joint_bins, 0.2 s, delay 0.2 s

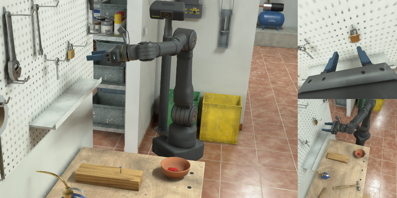R joints 62 14 68 -78 74 -101, 92 -574 1424, -69 -71 -16, -72 70 -1, 59. Camera 1522 -1299 1862, -76 54 -36, 57 82 4

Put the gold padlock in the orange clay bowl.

135 128 129 129 121 127 138
